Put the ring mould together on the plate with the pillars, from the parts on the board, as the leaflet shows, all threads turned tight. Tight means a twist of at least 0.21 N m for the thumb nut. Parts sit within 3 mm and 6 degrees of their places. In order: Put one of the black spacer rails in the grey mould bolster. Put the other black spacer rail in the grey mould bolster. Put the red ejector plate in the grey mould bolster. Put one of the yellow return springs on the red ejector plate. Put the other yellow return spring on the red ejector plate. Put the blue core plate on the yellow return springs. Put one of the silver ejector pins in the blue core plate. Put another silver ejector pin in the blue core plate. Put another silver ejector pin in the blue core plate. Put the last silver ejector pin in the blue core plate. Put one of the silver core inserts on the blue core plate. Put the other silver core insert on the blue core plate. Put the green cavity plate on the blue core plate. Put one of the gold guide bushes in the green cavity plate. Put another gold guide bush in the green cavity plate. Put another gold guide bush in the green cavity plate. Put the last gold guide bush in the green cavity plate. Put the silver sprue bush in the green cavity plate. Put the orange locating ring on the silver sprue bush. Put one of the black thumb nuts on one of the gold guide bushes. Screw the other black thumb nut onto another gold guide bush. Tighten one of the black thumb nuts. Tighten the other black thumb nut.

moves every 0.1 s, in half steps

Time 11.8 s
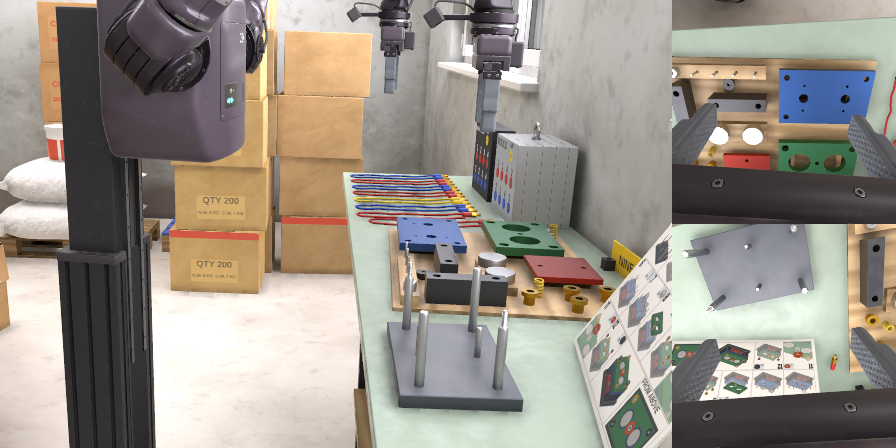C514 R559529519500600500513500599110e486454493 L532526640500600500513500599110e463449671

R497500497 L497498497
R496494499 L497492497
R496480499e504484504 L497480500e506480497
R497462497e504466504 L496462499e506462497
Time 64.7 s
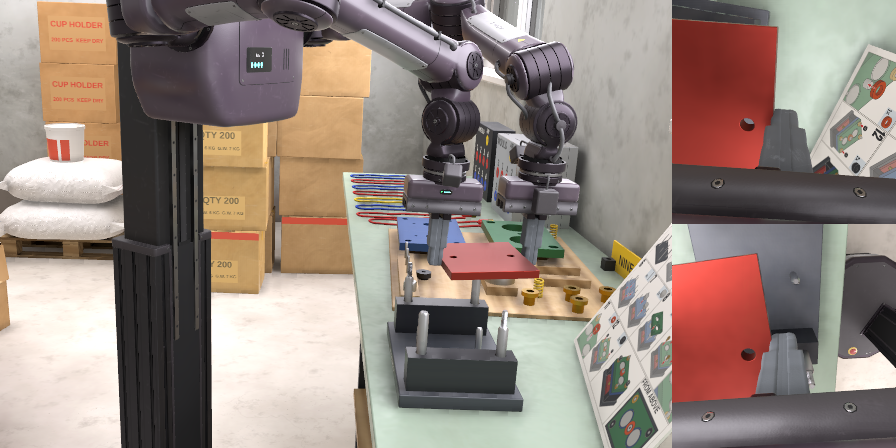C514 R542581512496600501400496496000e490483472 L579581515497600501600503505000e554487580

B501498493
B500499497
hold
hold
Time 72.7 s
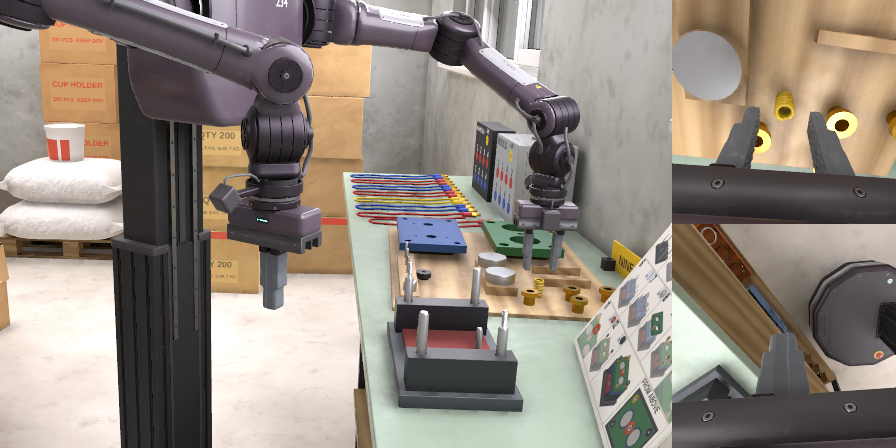C514 R485582464500600500414500551000e419486444 L605604581500600499600500498040e561497630

hold
hold
hold
L500522500
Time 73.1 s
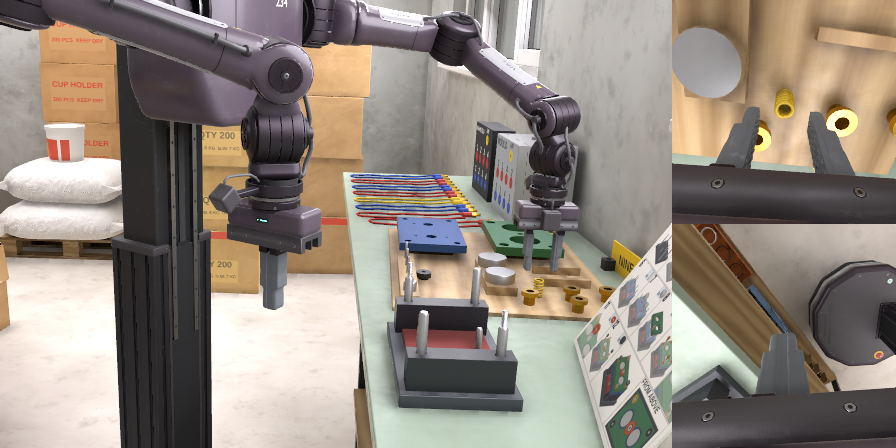C514 R485582464500600500414500551000e419486444 L605605580500600499600500498040e562498630

L499542499
L499542499
L500528500
L497514500
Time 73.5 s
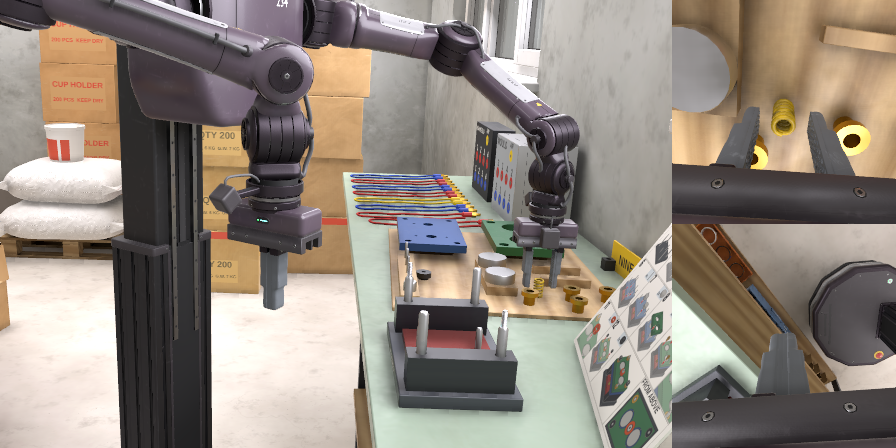C514 R485582464500600500414500551000e419486444 L605613580500600499600500498040e562502626

hold
L497498503
L499498501500500500470
hold
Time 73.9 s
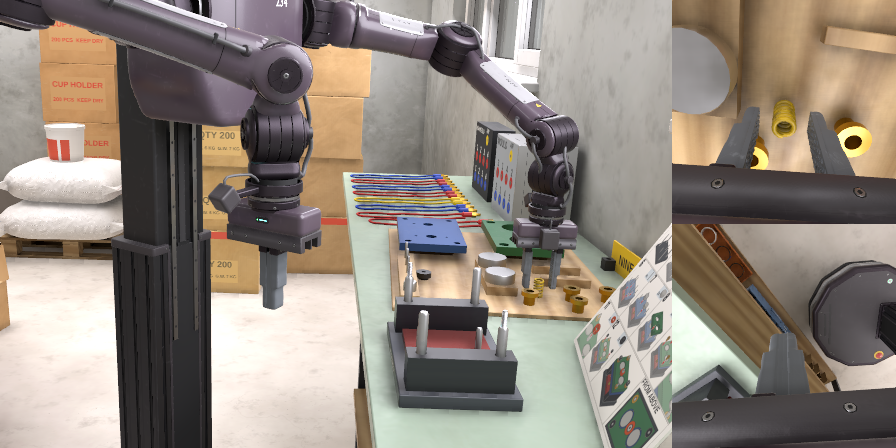C514 R485582464500600500414500551000e419486444 L605613580500600499600500498040e562503626

hold
hold
hold
hold
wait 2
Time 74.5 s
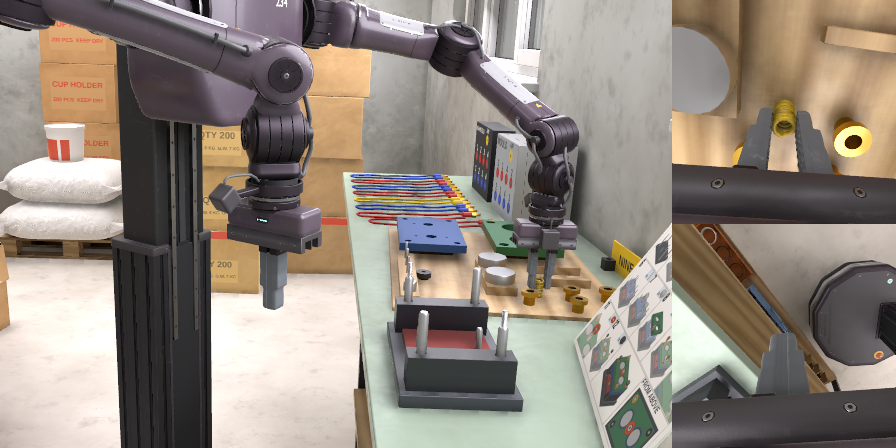C514 R485582464500600500414500551000e419486444 L605613580500600499600500498019e562503626

L497464503
L499432501
L494416494
L484420482e501458504
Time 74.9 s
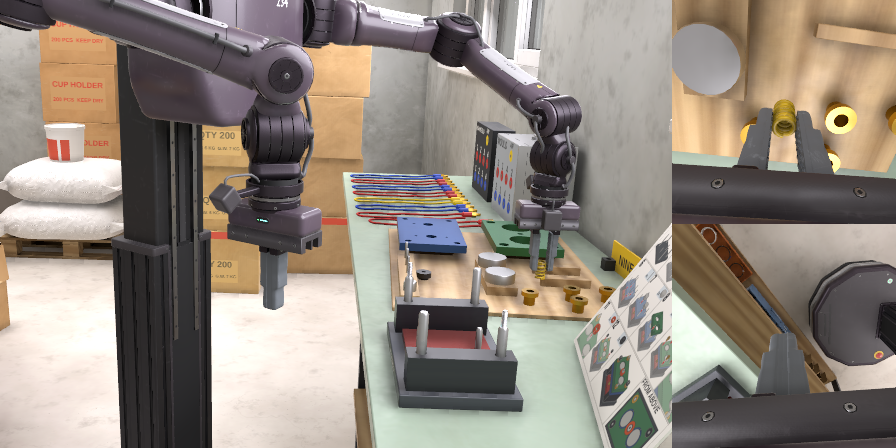C514 R485582464500600500414500551000e419486444 L604602579500600499600500498019e561497630

L470430451
L453446420
L441462403
L440474396
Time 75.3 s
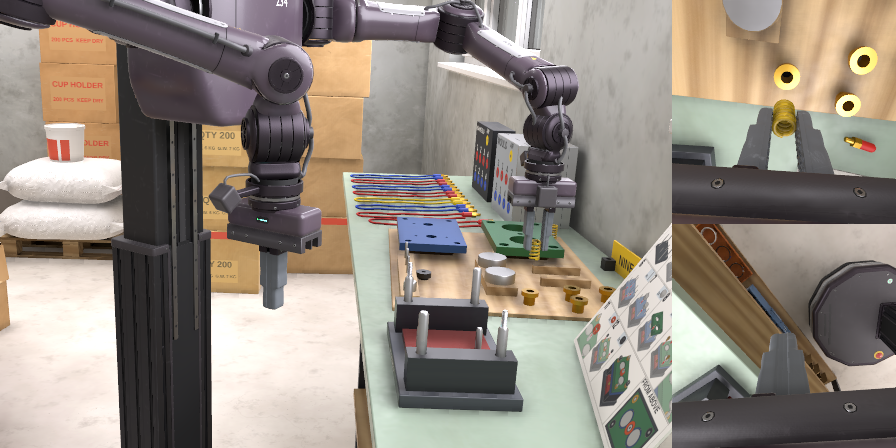C514 R485582464500600500414500551000e419486444 L596590564500600499600500498019e563492625

L438484397
L435488397e503502417
L437494396e498500408
L438498395e492494400
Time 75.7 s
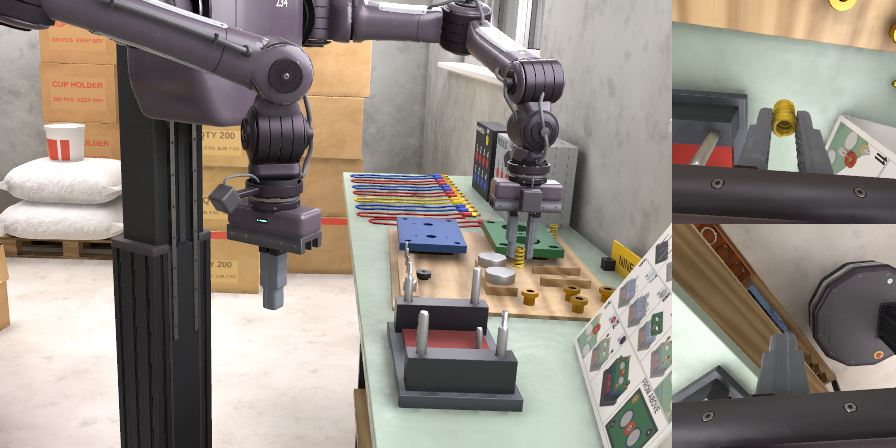C514 R485582464500600500414500551000e419486444 L582587541500600500600500498019e563492608

Re507494499 L438502397e483494400
L440506399499502499500
L441512403
L444516411
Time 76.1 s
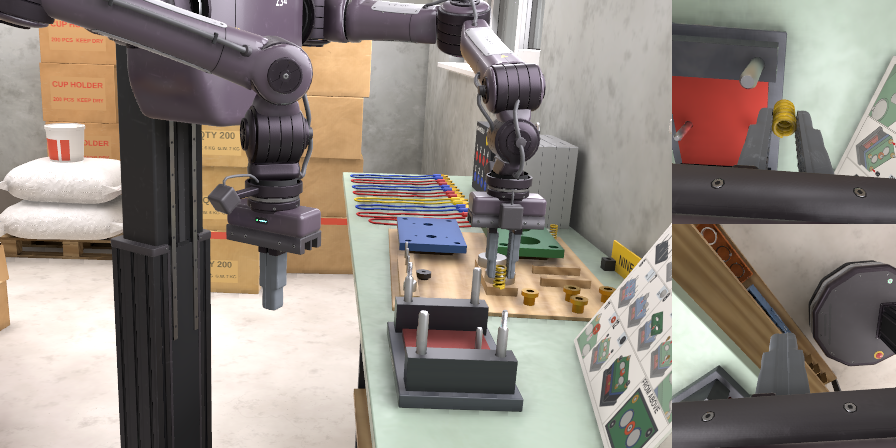C514 R485582463501600500414500551000e419485444 L570589521500600500600500497019e558493587

L455516425
L464520442
L477522463
L487520482
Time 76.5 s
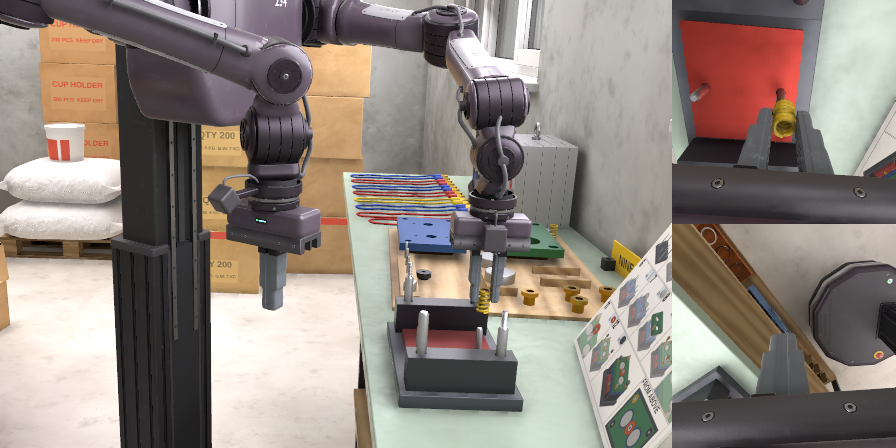C514 R485582463501600500414500551000e419485444 L561594504500600500600500497019e551497573

L494510494
hold
hold
hold
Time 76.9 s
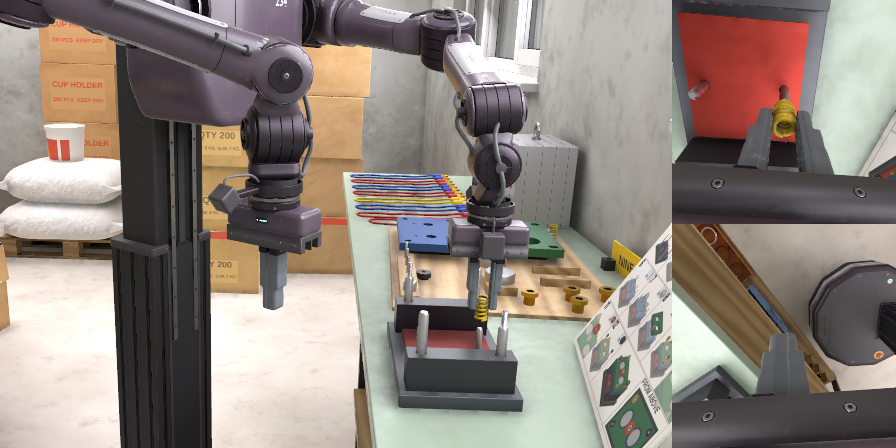C514 R485582464500600500414500551000e419485444 L560595503500600499600500497019e550498572

hold
hold
L500498506
hold
hold
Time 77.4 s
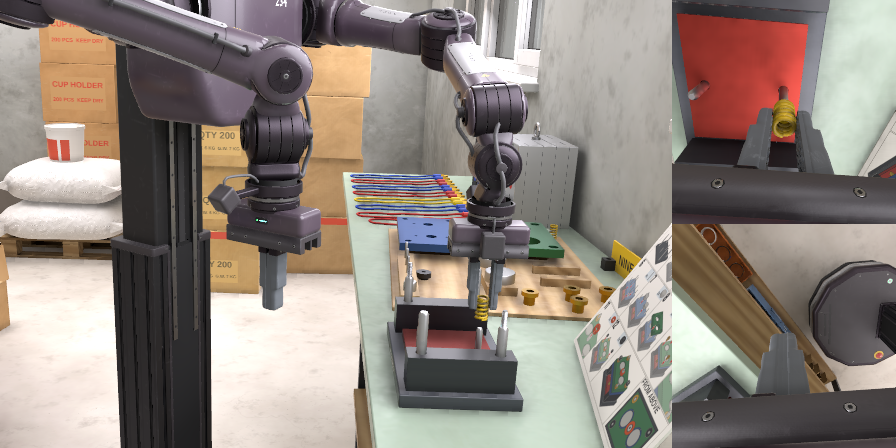C514 R485582463500600500414500551000e419485444 L560595503500600499600500497019e550498572

L499498504
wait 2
L499510504
L499522504
L497524503
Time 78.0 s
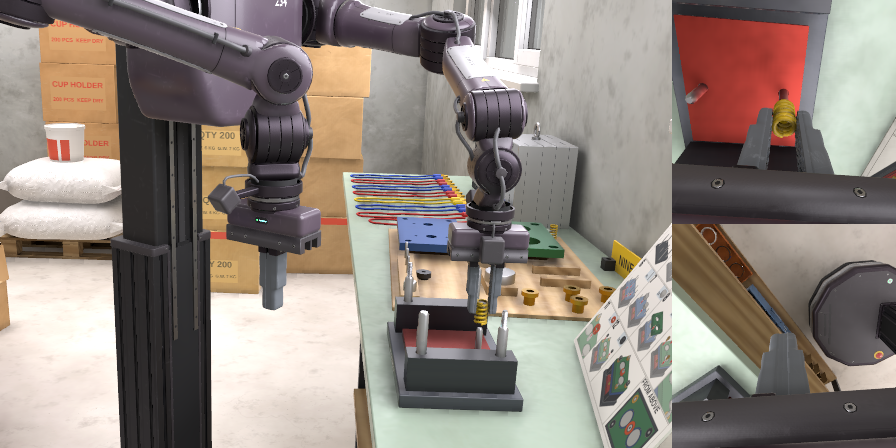C514 R485582463501600500414500551000e419485444 L560598504500600499600500497019e549500572

L499522501500500500500
L499530504
L499536504
L500532503
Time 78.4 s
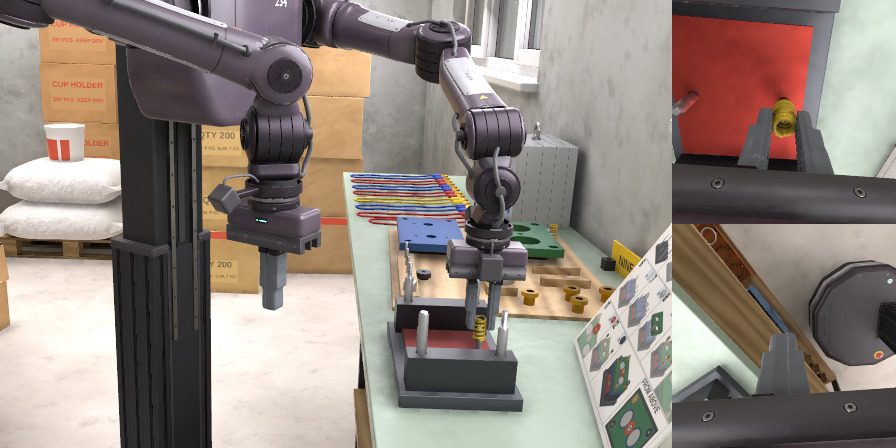C514 R485582463501600500414500551000e419485444 L560605503500600500600500497019e547504570

L499522504
L499510504
hold
hold
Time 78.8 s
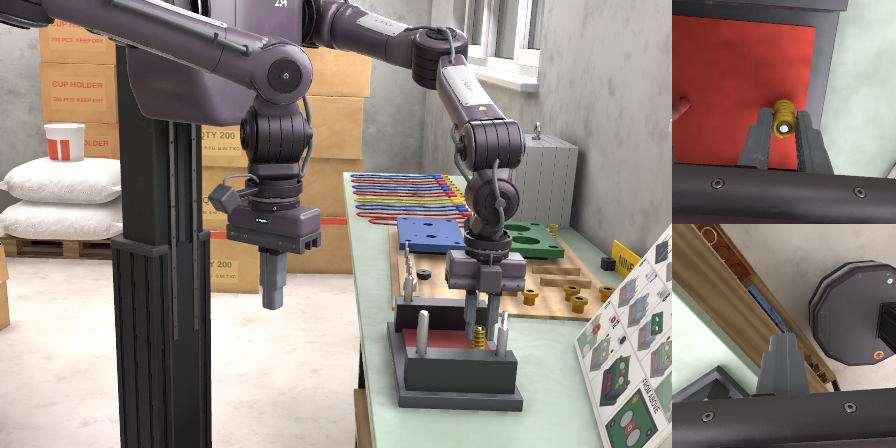C514 R485582463501600500414500551000e419485444 L560608503500600500600500497019e546506570

L499498504500500500513
hold
hold
hold
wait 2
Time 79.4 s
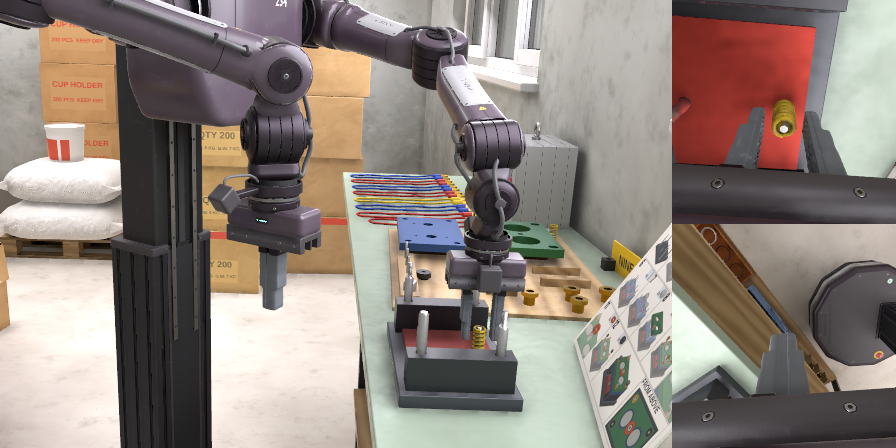C514 R485582463500600500414500551000e419485444 L560608503500600500600500497032e546506570

hold
hold
L499464504e506474497
L500428506500500500508
L507406518500494500500
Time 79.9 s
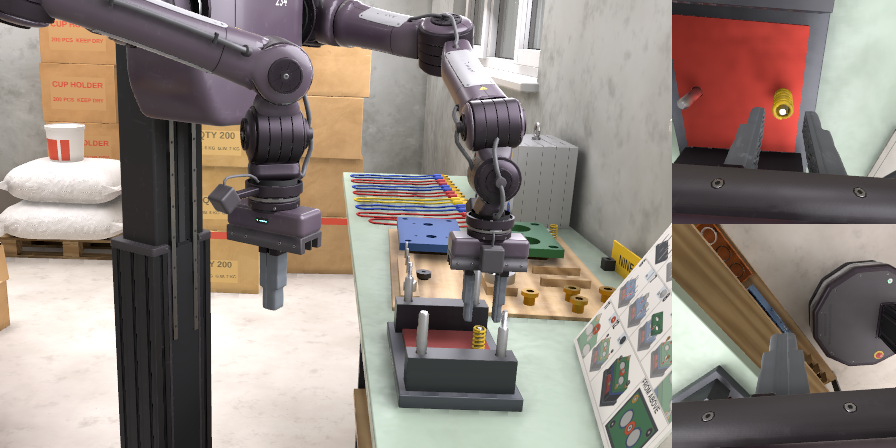C514 R485582463501600500414500551000e419485444 L561600503500600500600500497032e549500571

L515406539499488501500e536440546
L532426570497478500500e543442573
L545454600497470500500
L552480613497466500500
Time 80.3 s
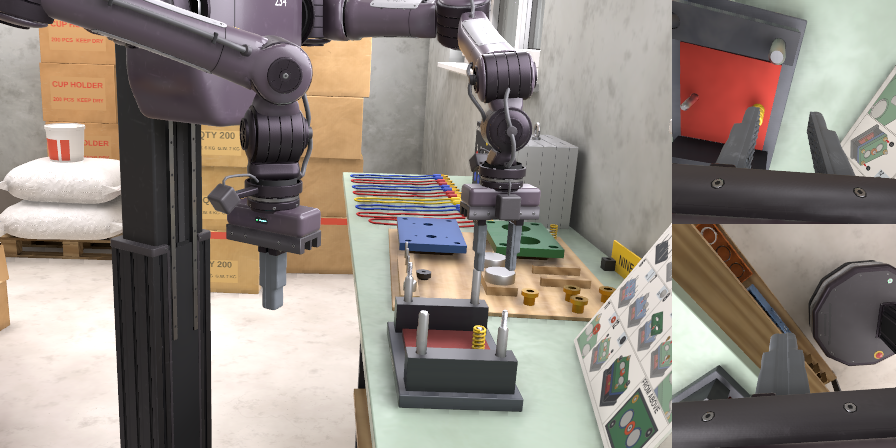C514 R485582463501600500414500551000e419485444 L569584520501600497599499516040e559489588

L553500614497464500500
Re504498499 L552512613497464500500e519506603
L552518613496464499500e510506602
L553524611496464499500e505510595
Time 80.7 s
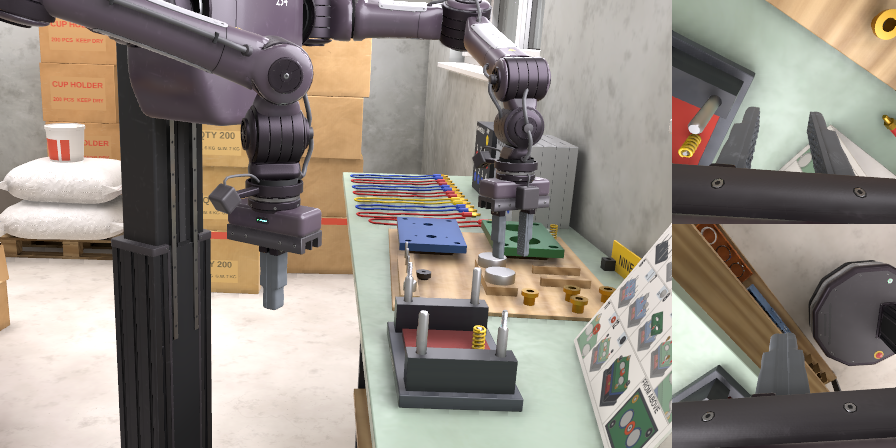C514 R485582463501600500414500551000e419485444 L581587545503600495590500543040e563490613

Re504504499 L552530610497464500500e495520588
L551530606499466499500e489526579
L548532600497468497500e487520571
L540530584497474497500e488512552
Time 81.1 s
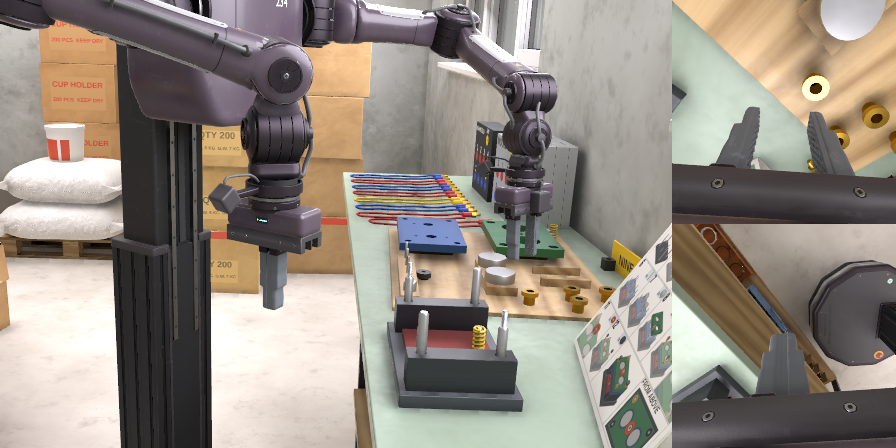C514 R485582464500600500414500551000e419486444 L591593564505600494579500562040e561494632

L530524569499478499500
L522516549499484499500
L513512532499490499500
L507504515
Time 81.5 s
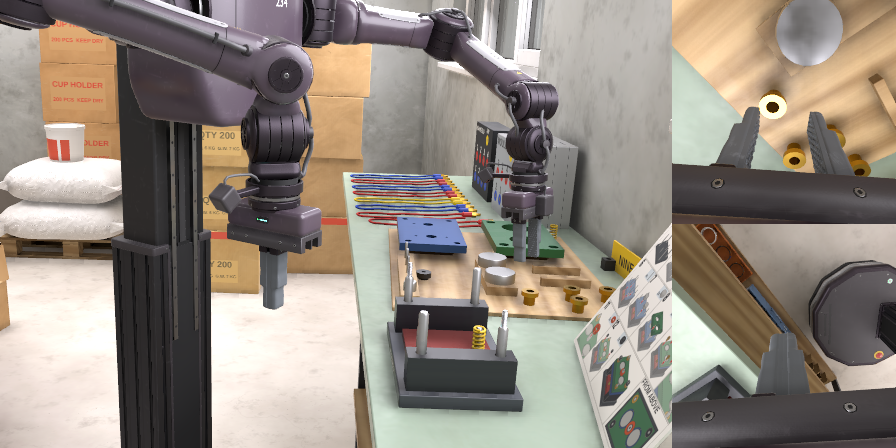C514 R485582464500600500414500551000e419486444 L596598576506600493570501571040e559496639

hold
hold
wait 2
L497498500
L496498499
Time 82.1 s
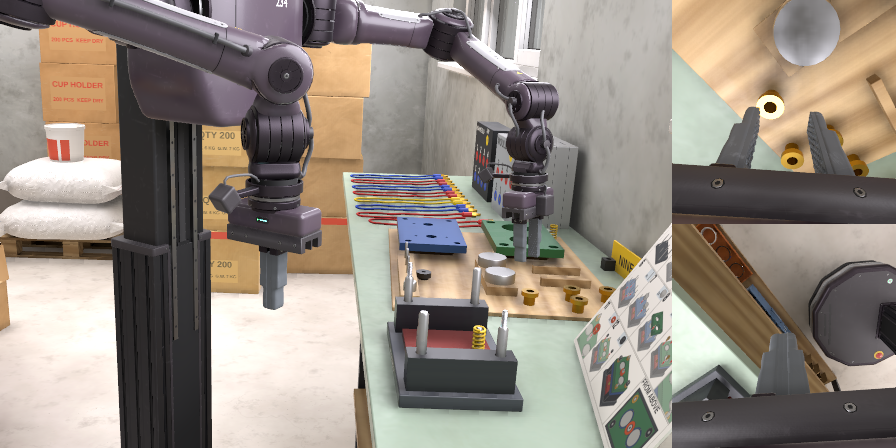C514 R485582464500600500414500551000e419486444 L597598576506600493570500572040e559496639

hold
hold
hold
B498502499
B494508496
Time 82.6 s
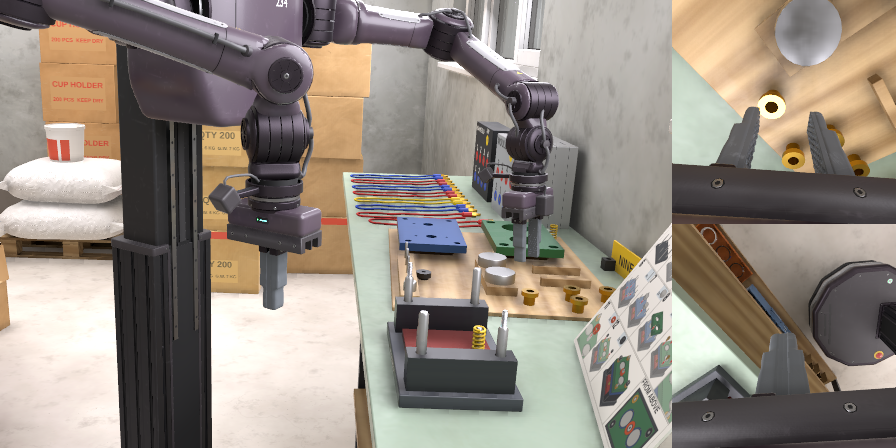C514 R485582464500600500414500551000e419486444 L596598576506600493570500571040e559496639

B487517492
B480526488
B474534485
B470540482
